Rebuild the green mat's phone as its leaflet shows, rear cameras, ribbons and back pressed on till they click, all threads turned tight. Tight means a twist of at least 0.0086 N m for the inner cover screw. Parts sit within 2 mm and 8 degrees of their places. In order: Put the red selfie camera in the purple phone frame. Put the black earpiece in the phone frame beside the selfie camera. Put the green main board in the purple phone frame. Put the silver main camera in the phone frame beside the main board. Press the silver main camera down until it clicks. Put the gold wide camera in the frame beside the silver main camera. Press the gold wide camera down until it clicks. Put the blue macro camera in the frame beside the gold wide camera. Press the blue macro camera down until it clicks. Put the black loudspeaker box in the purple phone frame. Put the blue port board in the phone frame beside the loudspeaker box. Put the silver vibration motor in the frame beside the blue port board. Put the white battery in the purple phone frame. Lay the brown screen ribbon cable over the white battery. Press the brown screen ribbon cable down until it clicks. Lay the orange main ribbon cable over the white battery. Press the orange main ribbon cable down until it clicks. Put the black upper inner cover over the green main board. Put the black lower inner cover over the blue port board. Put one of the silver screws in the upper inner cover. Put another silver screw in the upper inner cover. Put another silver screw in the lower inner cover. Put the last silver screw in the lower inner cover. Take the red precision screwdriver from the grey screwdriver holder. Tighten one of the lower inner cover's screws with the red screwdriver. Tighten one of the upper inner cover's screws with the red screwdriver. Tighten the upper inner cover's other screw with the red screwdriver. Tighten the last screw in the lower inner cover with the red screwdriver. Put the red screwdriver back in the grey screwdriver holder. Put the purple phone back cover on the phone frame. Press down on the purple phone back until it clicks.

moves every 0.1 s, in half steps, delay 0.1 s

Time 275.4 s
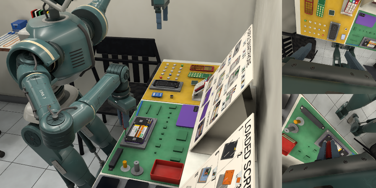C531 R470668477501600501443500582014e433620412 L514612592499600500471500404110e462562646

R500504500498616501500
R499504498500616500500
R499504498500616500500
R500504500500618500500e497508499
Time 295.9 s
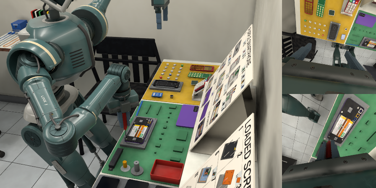C531 R470668477500600500592500538014e433629414 L514612592499600500471500404110e462563646

R500504500500518500500
R500504500500522500500
R500504500500520500500
R500504500500512500500
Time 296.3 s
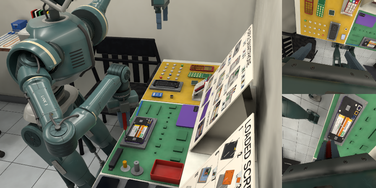C531 R470668477500600500596500529014e433629415 L514612592499600500471500404110e462563646

R500504500500506500500
hold
hold
hold
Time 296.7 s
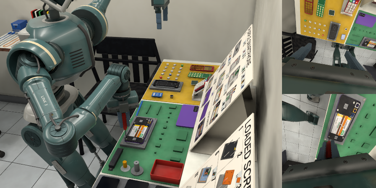C531 R470668477500600500597500523014e432629415 L514612592499600500471500404110e462563646

R500504500500506500500
R500504500500514500500
R500504500500516500500
R500504500500516500500
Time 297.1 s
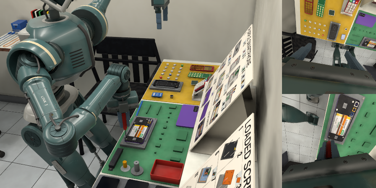C531 R470668477500600500598500519014e432629415 L514612592499600500471500404110e462563646

hold
hold
R500504500500502500500
hold
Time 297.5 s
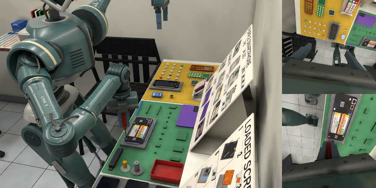C531 R470668477500600500599500512014e432630415 L514612592499600500471500404110e462563646

hold
R500504500500472500500
R500504500500450500500
R500504500500460500500
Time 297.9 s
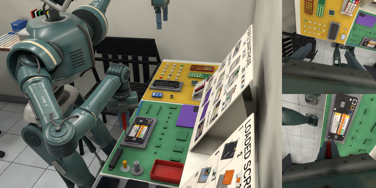C531 R470668477500600500598500519014e432629415 L514612592499600500471500404110e462563646

hold
hold
hold
R499492498e501490497
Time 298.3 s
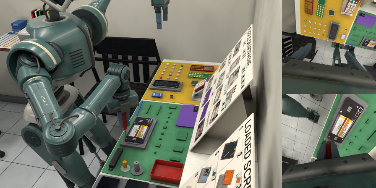C531 R470668477500600500593500536014e433629415 L514612592499600500471500404110e462563646

R500482496500492500500e502472492
R503478486500456500500e496462486
R506482475500418500500e489466486
R508484470500398500500
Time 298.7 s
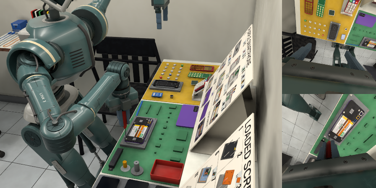C531 R470665475500600500583500555014e432624413 L514612592499600500471500404110e462562646

R508484467500394500500
R511486461500394500500
R513488455500394500500
R515488451499394498500
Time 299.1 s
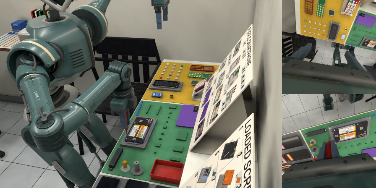C531 R472662467500600500522500598014e428620410 L514612592499600500471500404110e462563646

R515490451499392498500
R513492452500392500500
R513492455500394500500
R514492454500394500500
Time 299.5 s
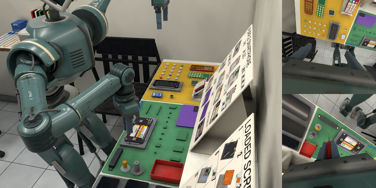C531 R475660457500600500446500584014e422617407 L514612592499600500471500404110e462563646

R514494454499392498500
R512496458499394498500
R511498463500392500500e484486493
R509500464500392500500
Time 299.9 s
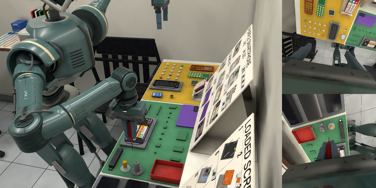C531 R478659448501600500402501522014e417616405 L514612592499600500471500404110e462563646

R508500467500394500500
R509502472499394498500
R507504477497394499500
R505504481497392499500
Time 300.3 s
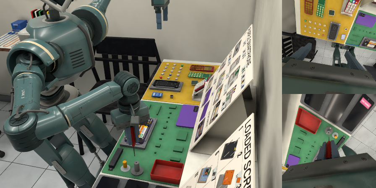C531 R479659441501600500415501447014e415614404 L514612592499600500471500404110e462563646

R506504483498398501500
R504510488500420500500
R501514495500446500500
R499510498500472500500
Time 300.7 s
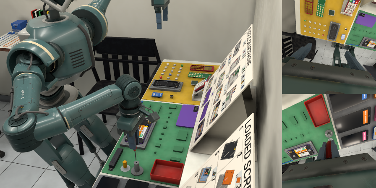C531 R480661438501600500466500406014e414614404 L514612592499600500471500404110e462563646

hold
hold
R500500500500500500500
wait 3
R501502502
R501506502500502500500
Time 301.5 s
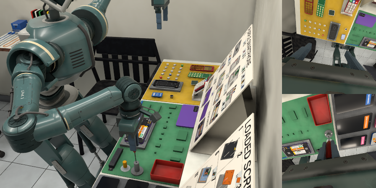C531 R480661438501600500473500404014e414614404 L514612592499600500471500404110e462563646

R501510502500504500500
R501512502
R500512500
R500512500
